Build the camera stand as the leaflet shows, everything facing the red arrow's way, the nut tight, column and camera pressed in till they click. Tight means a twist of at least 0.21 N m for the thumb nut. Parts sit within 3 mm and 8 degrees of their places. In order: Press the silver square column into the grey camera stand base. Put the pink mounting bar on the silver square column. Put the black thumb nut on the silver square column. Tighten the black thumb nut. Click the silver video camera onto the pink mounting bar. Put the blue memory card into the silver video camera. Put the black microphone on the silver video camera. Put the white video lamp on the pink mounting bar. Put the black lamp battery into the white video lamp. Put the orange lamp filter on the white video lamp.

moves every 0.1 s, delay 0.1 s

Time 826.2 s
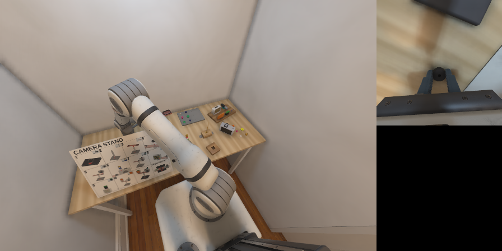C550 R411693370500600500581500442027e458563332

R500499500
R500494500
R500487500
R500482500
R500481500
R500488500
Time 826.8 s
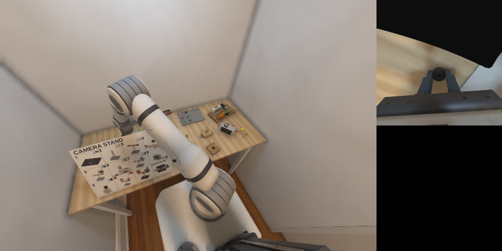C550 R411687370500600500581500442027e460559330

hold
hold
hold
R499488501500492500500
R496477502500483500500
R492467505500473500500
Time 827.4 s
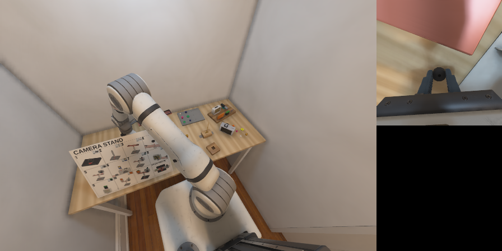C550 R411683370500600500586500448027e462556329

R490464508500465500500
R491463510501459500500
R493464511501456500500
R497467510500455500500
R501470510500455500500
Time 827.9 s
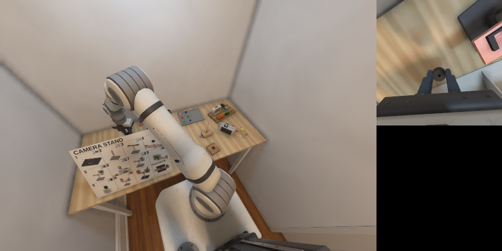C550 R407666374500600500600500506027e465551327

R505472509500455500500
R509474509501455500500
R512477510501455500500
R515479510501455500500
R516481510500455500500
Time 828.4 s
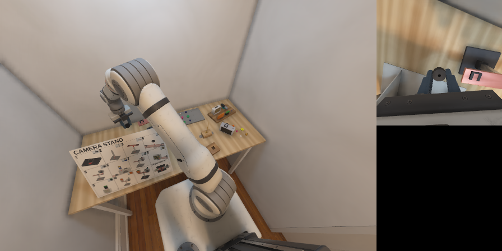C550 R410652379499600500564500576027e471545326

R518484510500454499500
R520487511501454499500
R521488511501455500500
R523489511501455500500
R523492512500455500500
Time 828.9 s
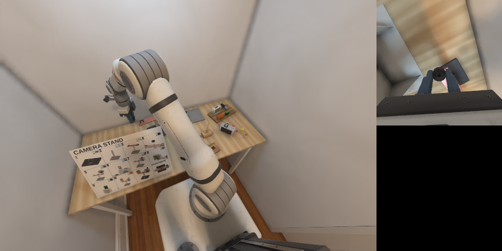C550 R421644385500600500480500598027e479540326

R524494513500455500500
R525494513501455500500
R526495514501455500500
R526496514501455500500
R527498515501455499500
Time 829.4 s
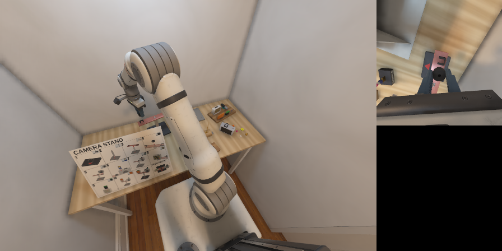C550 R434641392499600500415500553027e486537328

R527499515501455500500
R524503514500457500500
R521509512500461500500
R515515508501470500500
R509518505501479500500
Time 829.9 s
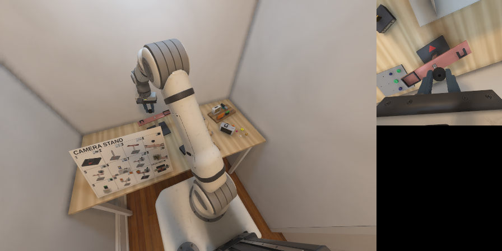C550 R446643399499600500402499481027e491537332

R504512502
R501505501500496500500
hold
hold
R500507500
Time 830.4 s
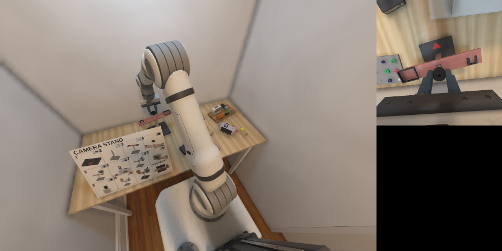C550 R448647400499600500406499467027e490538333

R500513499
R500514499
R500510500
R500506500
R500505500
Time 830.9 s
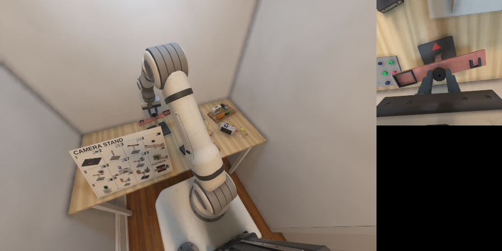C550 R448652400499600500406499467027e489540335

R500505500
R500504500
R501502500
hold
hold
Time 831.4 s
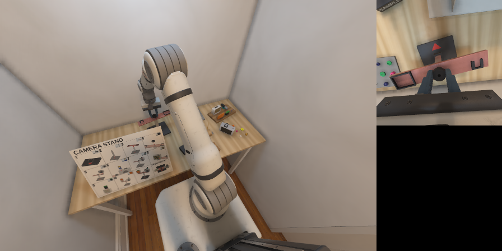C550 R448654400499600500406499467027e489541336

R501502500500523500500
R501502500499546500500
R501502500499557500500
R501502499499558500500
R501502499499558500500
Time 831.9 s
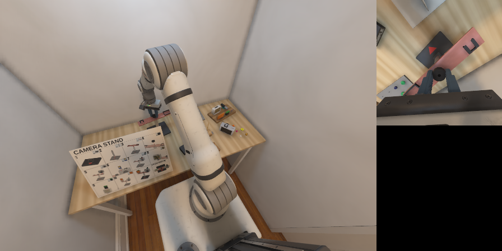C550 R448654400499600501404499528027e489541335

R501501499498558501500
R501501499498558501500
R501501499498558501500
R501501499498558500500
R501501499498558500500
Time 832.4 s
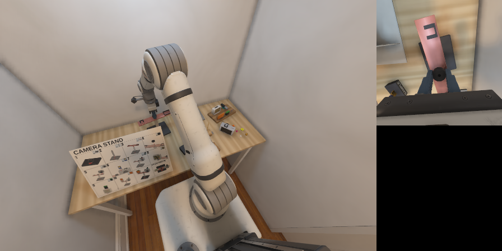C550 R448654400499600501485499599027e489540335

R501501499498558500500
R501501499498559501500
R501501499498559501500
R501501499498558501500
R501501499498558501500
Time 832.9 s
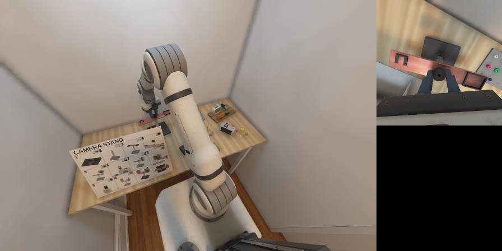C550 R448654400500600501570499571027e489540335

R501501499498558501500
R501501499498558501500
R501501499498558502500
R501501499498558502500
R500501499498558501500
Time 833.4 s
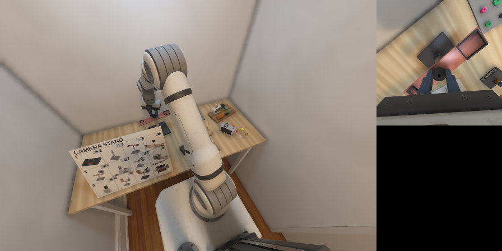C550 R448654400500600501594500467027e489541335

R500501499499559501500
R501501499499559501500
R500501499499558501500
R500501499499558501500
R500501499499558501500
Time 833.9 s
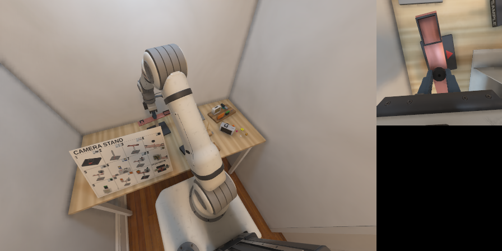C550 R448654400500600501529501404027e489541335

R500501499499558501500
R500501499499557501500
R500501499499554501500
R500501499499535501500
R500500499499514501500
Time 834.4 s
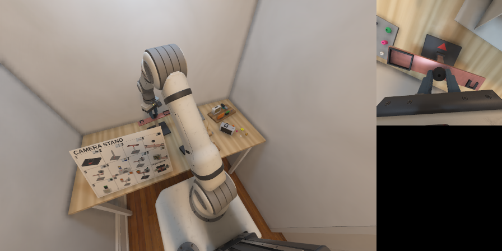C550 R448654400500600501436501423027e488541335

hold
hold
R500501499499500501512
hold
hold
R500500500
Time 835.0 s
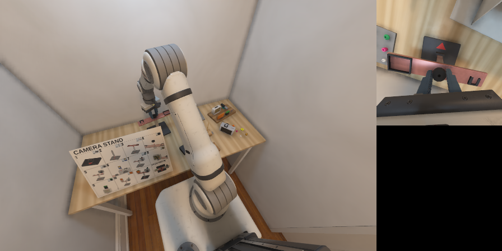C550 R448654399500600501432500426038e488541335

hold
hold
R500500500500496500500
R500500500500478500500
R500500500501457500500
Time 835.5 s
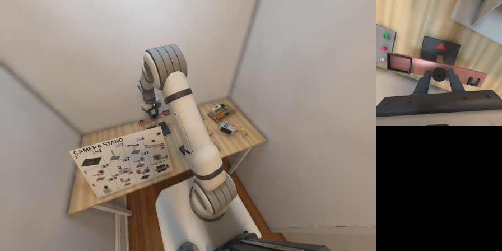C550 R448654400499600500436500423039e489541335

R501500500501447500500
R501499500501445500500
R500499500501444500500
R500500500501444500500
R500500499501444500500
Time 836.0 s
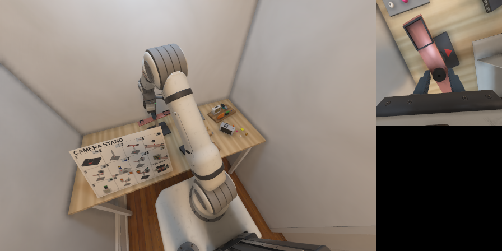C550 R448654400499600501536501407039e489541335

R500500500500445500500
R500499500501445499500
R500500500501444500500
R500500499501444500500
R500500500501445500500
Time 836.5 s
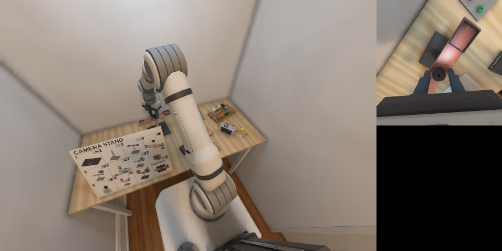C550 R448654400499600500595501470039e489541335

R500500500501445499500
R500500500501444499500
R500500500501444500500
R500499500501445500500
R500499500501445500500
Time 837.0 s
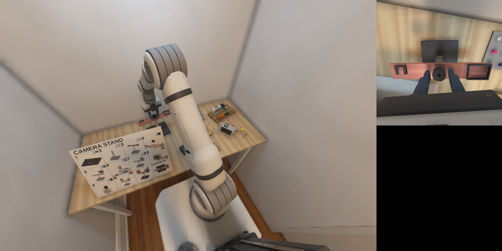C550 R448654400499600500570501571039e489541335

R500500500501444500500
R500500500501444500500
R501500500501444499500
R500500499501445499500
R500500500501445500500
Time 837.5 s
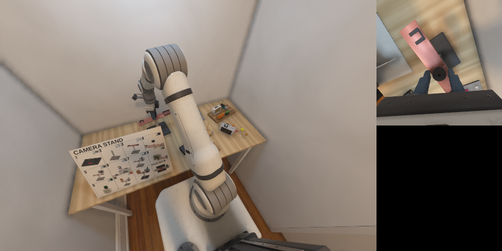C550 R448654400499600500477500597039e489541336

R500500500501444500500
R501499500501444500500
R500499500501445500500
R500500500501448500500
R500500500501467500500
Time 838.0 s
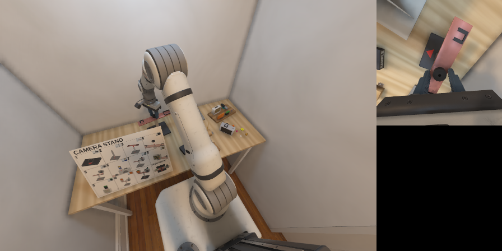C550 R448654400499600500406499535039e489541336

R500500499500487500500
hold
R500500500
R500500500500500500461
hold
hold
